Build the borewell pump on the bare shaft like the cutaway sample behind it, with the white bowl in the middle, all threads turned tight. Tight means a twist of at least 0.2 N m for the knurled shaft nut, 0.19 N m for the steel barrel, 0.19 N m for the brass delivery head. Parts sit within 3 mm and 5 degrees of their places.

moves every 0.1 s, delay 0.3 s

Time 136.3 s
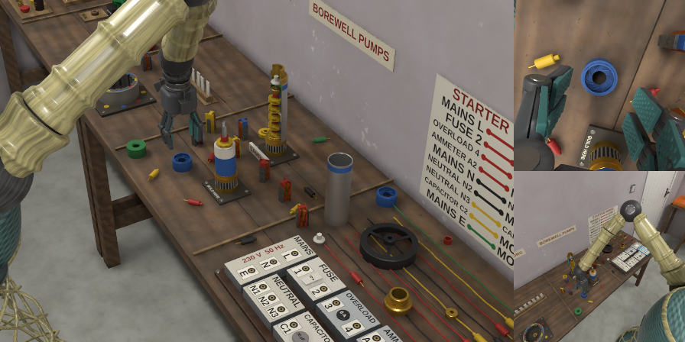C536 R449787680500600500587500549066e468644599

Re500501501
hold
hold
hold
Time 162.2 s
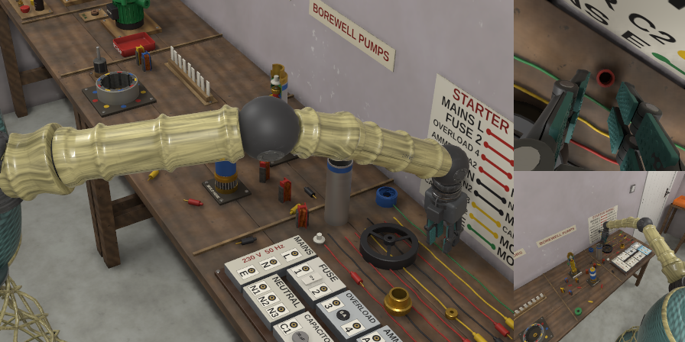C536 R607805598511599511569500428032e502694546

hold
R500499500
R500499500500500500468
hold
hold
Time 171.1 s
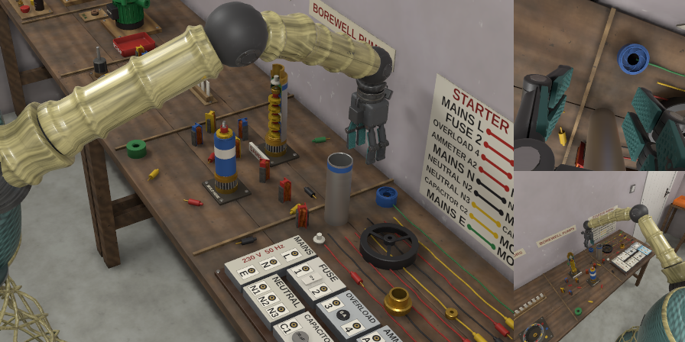C536 R567776647501600501551500414066e488661573

R510530497
R503522499
R500512500
R499504501
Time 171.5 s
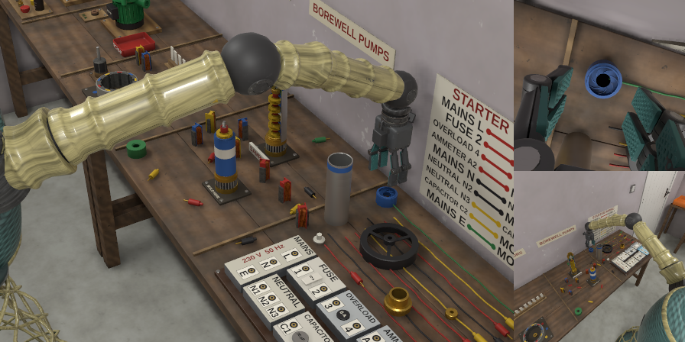C536 R579788643499600500549500413066e494677576

hold
hold
hold
R499506499
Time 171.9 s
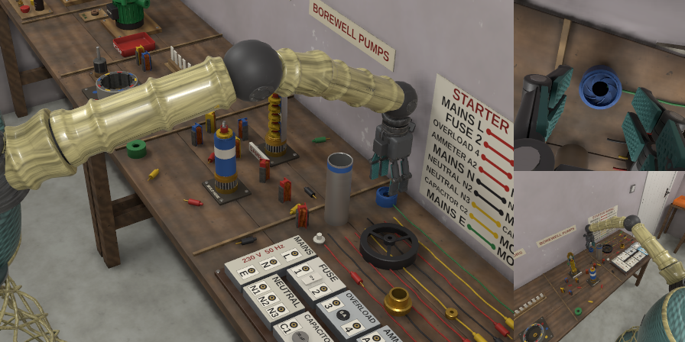C536 R580795642500600500549500413066e495682577

R499514499
R499517499500501500500
R500515500
R500512499
R499510500
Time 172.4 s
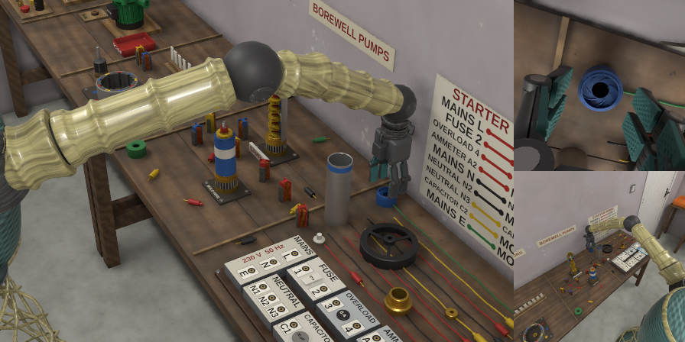C536 R580797642500600500549500413066e496683578

hold
hold
R499499500
hold
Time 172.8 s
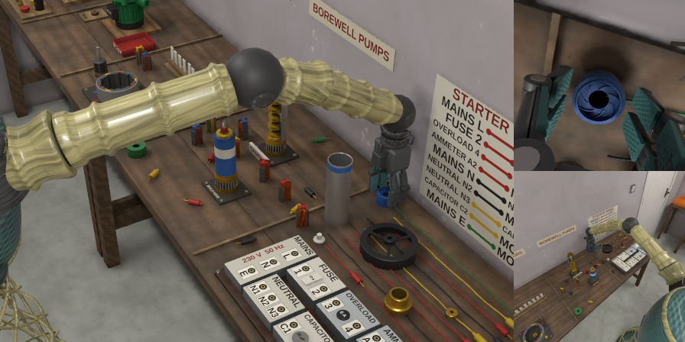C536 R580804642500600500548500412066e496687579

hold
hold
hold
R500500500
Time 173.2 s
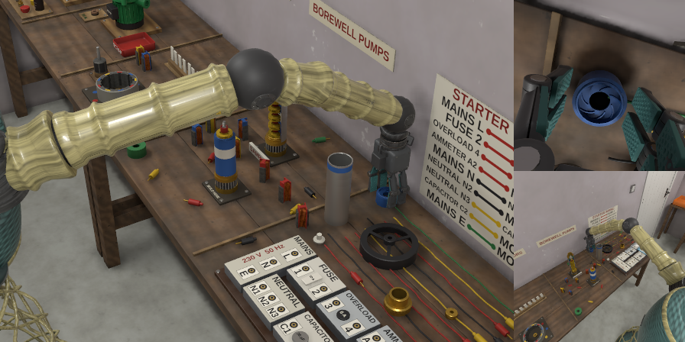C536 R580804642500600500548500412066e496687579

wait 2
R499499500
hold
R499499500500500500460
R499499500500500500460
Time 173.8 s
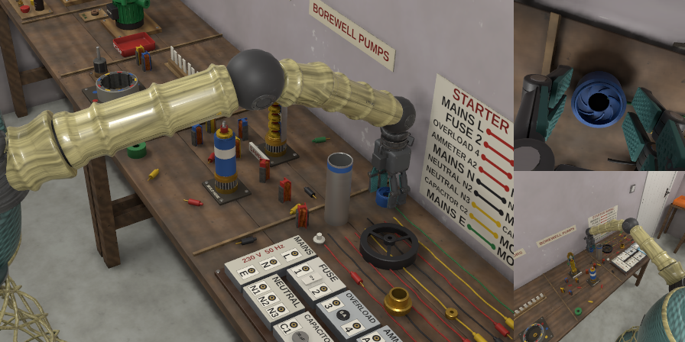C536 R580804642500600500548500412066e496688579

R500499500500500500460
R500499500500500500460
R499499500500500500490
R499500500500500500490
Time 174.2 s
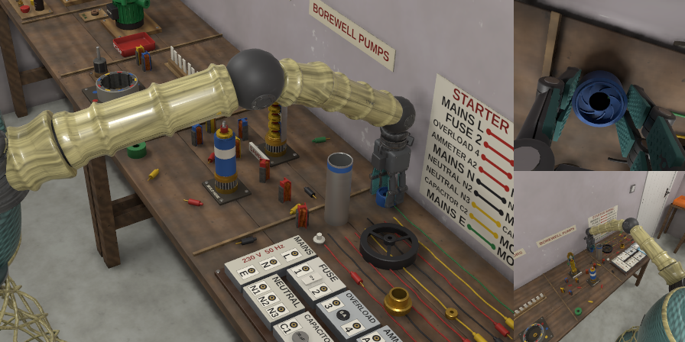C536 R580804642500600500548500412051e496687579

R499493500500500500490
R500481501
R499468501500499500500e497482493
R498459500500498500500e497478490
R495456500500496500500e494472490
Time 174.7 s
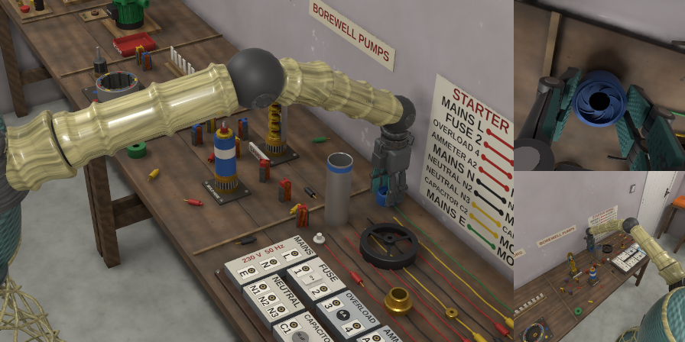C536 R580802642500600500548500412050e496687579

R487457502499494500500e492468490
R476460504499493500500
R465464505500492500500
R458467505500491500500
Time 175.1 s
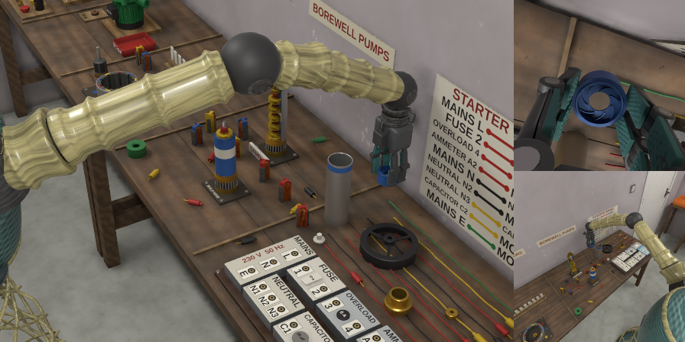C536 R578785642500600500552500415050e494677575

R455470505500490501500
R454472506499489501500
R454473506499489501500e484470486
R454472506500489501500
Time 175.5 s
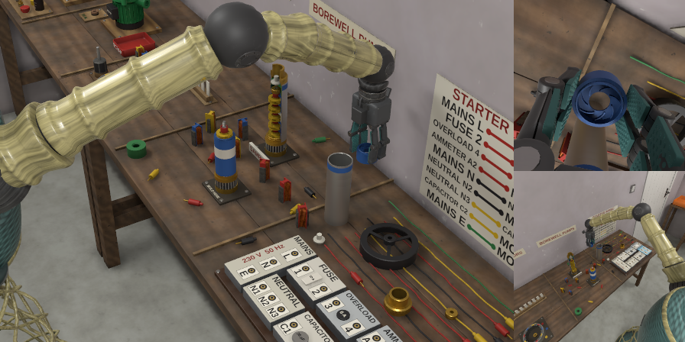C536 R563770644501600500563500422050e489659569

R454472506500489501500
R454472506500489501500
R454473506499489501500
R454474506499489501500e484477489
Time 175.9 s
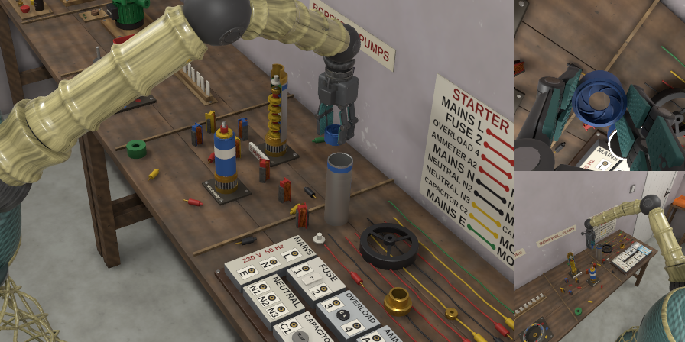C536 R543758646501600501575500434050e481645562

R452475507500489501500e485479489
R451479507500489501500e484481490
R449485507500490501500e484483494
R448491507500490501500e485484497
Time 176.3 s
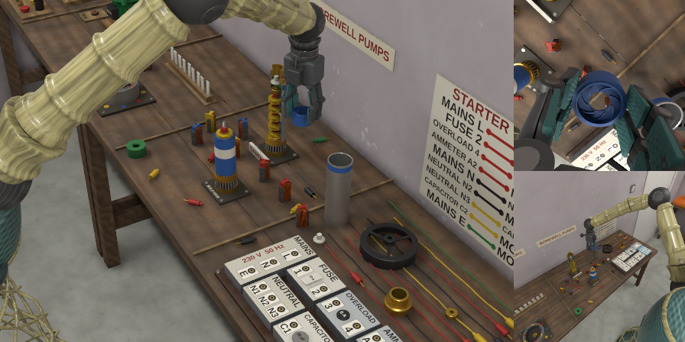C536 R523747649501600500585500447050e473633558

R447496507500490501500e486486500
R449500507500491501500e488489502
R453502507500493500500e490491504
R460507505500494501500e493494507
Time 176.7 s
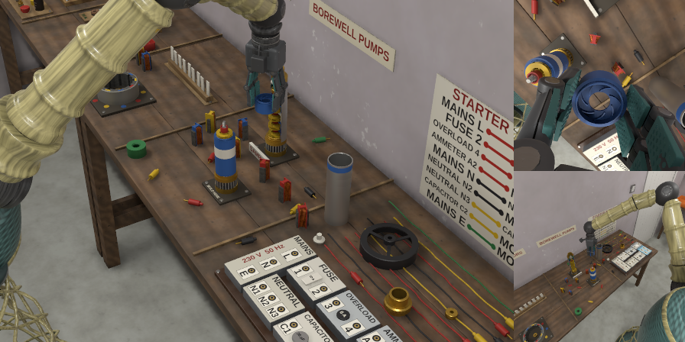C536 R501741652500600500592500461050e466624555

R470514504500495501500e496498510
R482518502e500502510
R492518501e503504509
R498512500e504504506
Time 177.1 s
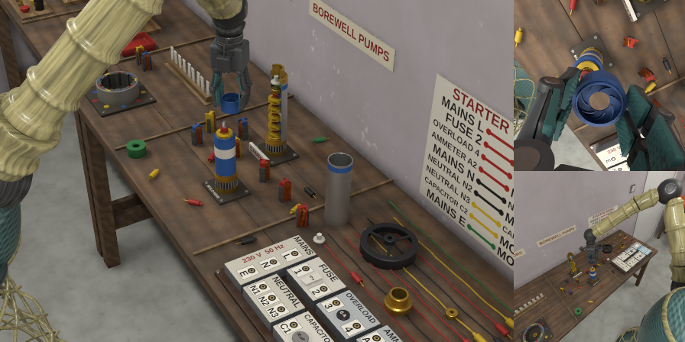C536 R481743654500600500596500471050e460619556

R499505500
hold
hold
hold
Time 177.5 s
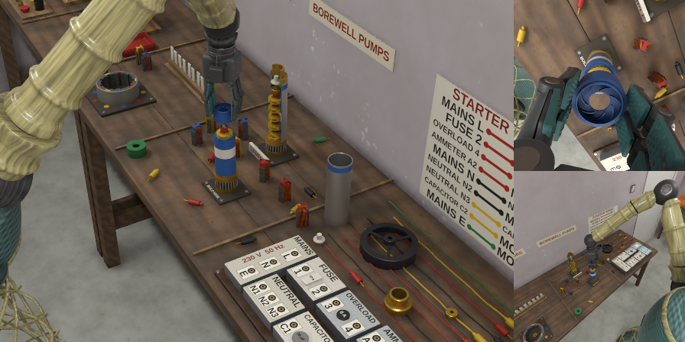C536 R478750655500600500596500472050e461620560

R500505500
R500510500
R500513500
R500512500
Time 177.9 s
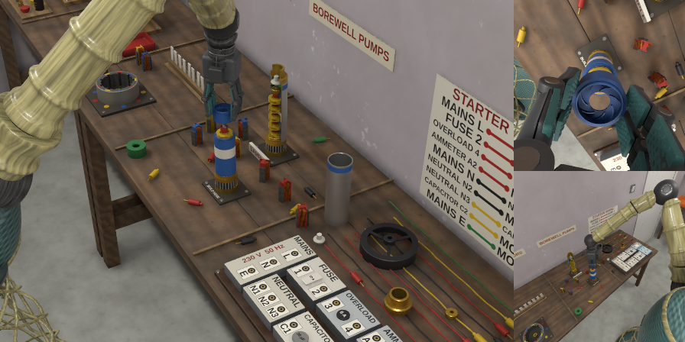C536 R478750655500600500596500472050e461620560

R499511500
R499511500
R499512500
R500512501
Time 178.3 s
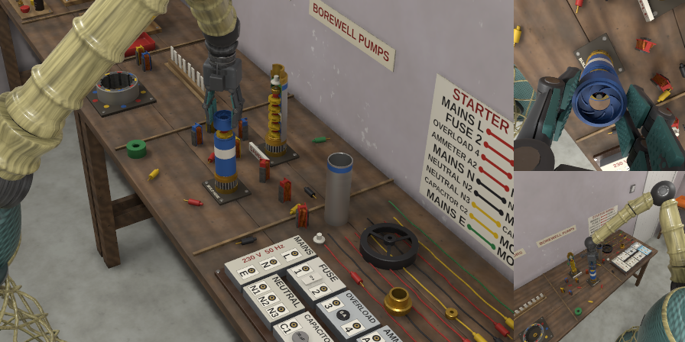C536 R478755655500600500596500472050e462622563

R500511500
R500510500
Re503504501
hold
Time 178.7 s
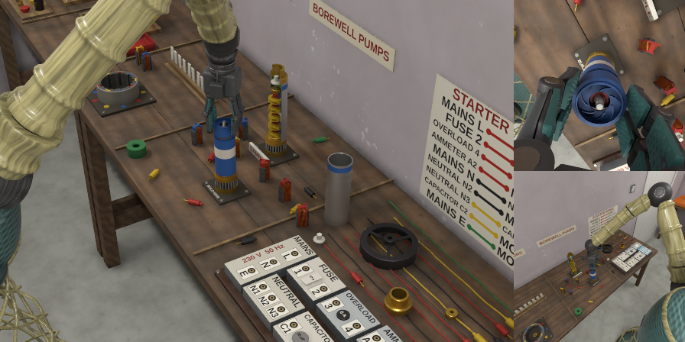C536 R478761655500600500596500472050e463623566

hold
hold
R499501500500499500515
hold
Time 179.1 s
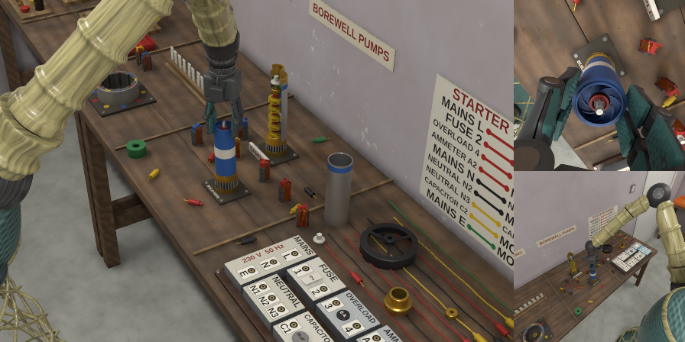C536 R478762655500600500596500472050e464625567

R500501500500500500500
hold
R500493500
R500482500
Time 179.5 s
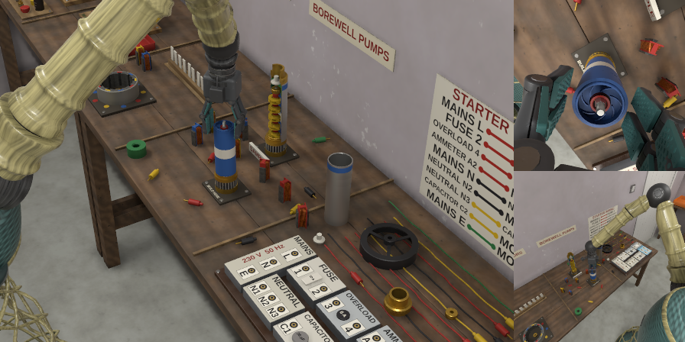C536 R478763655500600500596500473065e464625567

R501474499
R503471496500499500500
R510479491499497500500e502498478
R520492483499495500500
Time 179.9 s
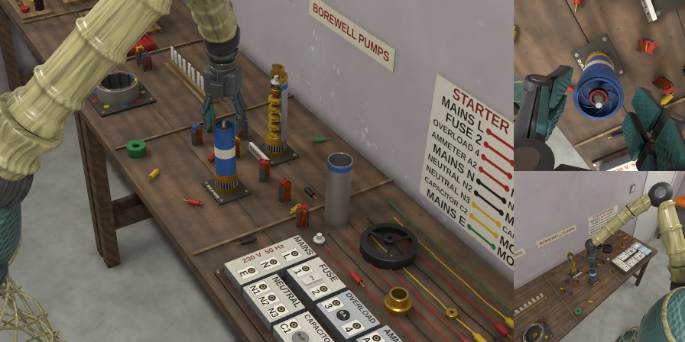C536 R478759655500600500596500473065e463623565

R529503475500494500500
R534508470500493500500
R537509467500492500500e518517467
R538510466500492500500e518519466
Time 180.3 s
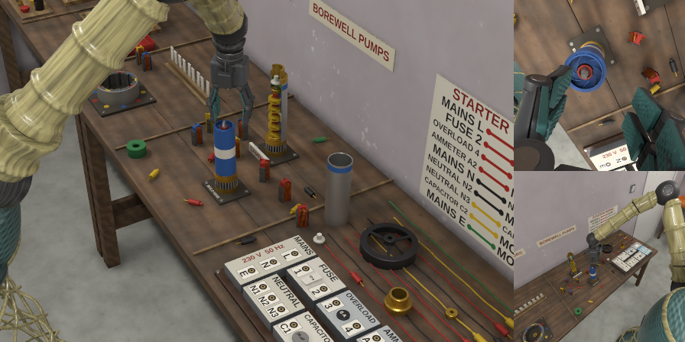C536 R485751649500600500598500478065e463622556

R538511466500491500500e516519467
R538510466500491499500e514519468
R538509466499491499500e512519469
R538509466499490500500e511520471
